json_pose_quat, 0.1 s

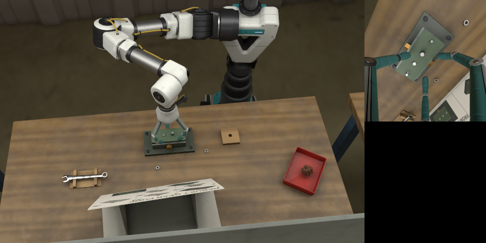R 496 -311 89, 0 0 -100, 97 24 0, 68, tips 0 -43 200, 33 19 199, -34 20 199. Base. Camera 1268 -207 1423, -53 -4 -85, -4 100 -2
{"arm": {"position": [0.496, -0.311, 0.089], "rotation": [0.002, 0.616, 0.787, 0.000], "gripper": 0.068, "thumb": [0.000, -0.043, 0.200], "index": [0.033, 0.019, 0.199], "middle": [-0.034, 0.020, 0.199]}, "base": [0.000, 0.000, 0.000]}

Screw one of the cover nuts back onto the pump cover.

{"arm": {"position": [0.500, -0.281, 0.101], "rotation": [0.001, 0.392, 0.920, 0.001], "gripper": 0.059, "thumb": [0.000, -0.051, 0.199], "index": [0.023, 0.013, 0.199], "middle": [-0.024, 0.014, 0.199]}}
